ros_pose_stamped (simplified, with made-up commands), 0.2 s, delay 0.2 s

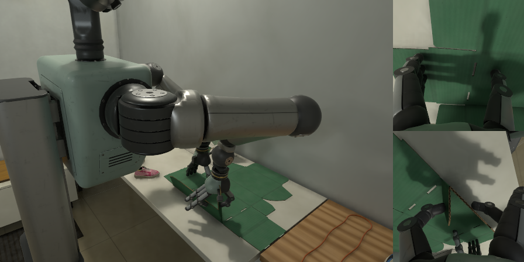R 421 -65 57, 0 14 -99, -83 55 7, 46, tips 0 -33 129, 23 101 130, 0 31 131, -23 101 130. L 550 160 17, 0 1 -100, 1 -100 -1, 126, tips 0 76 145, 23 -74 146, 0 -74 147, -23 -74 146. Base. Camera -161 -653 702, 59 71 -38, 78 -63 2
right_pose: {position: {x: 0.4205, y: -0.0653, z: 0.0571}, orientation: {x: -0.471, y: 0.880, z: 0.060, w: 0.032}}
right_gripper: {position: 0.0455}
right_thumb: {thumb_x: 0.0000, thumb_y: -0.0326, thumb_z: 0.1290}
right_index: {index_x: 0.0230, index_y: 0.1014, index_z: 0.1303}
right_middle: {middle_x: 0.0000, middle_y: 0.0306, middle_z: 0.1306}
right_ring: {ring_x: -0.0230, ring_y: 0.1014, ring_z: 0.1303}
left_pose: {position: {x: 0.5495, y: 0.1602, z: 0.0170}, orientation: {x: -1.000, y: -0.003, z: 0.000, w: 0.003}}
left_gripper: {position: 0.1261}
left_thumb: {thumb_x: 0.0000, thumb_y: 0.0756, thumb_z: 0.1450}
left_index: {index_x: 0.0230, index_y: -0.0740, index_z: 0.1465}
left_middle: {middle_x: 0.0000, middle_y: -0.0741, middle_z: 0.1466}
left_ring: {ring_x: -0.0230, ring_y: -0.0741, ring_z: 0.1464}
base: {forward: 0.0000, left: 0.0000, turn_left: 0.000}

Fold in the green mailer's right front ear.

right_pose: {position: {x: 0.4127, y: -0.0394, z: 0.0503}, orientation: {x: -0.261, y: 0.963, z: 0.069, w: 0.020}}
right_gripper: {position: 0.0425}
right_thumb: {thumb_x: 0.0000, thumb_y: -0.0324, thumb_z: 0.1288}
right_index: {index_x: 0.0230, index_y: 0.1028, index_z: 0.1290}
right_middle: {middle_x: 0.0000, middle_y: 0.0276, middle_z: 0.1295}
right_ring: {ring_x: -0.0230, ring_y: 0.1028, ring_z: 0.1290}
left_pose: {position: {x: 0.5482, y: 0.1611, z: 0.0058}, orientation: {x: -1.000, y: -0.004, z: 0.003, w: 0.010}}
left_gripper: {position: 0.1168}
left_thumb: {thumb_x: 0.0000, thumb_y: 0.0686, thumb_z: 0.1476}
left_index: {index_x: 0.0230, index_y: -0.0708, index_z: 0.1484}
left_middle: {middle_x: 0.0000, middle_y: -0.0695, middle_z: 0.1487}
left_ring: {ring_x: -0.0230, ring_y: -0.0707, ring_z: 0.1485}
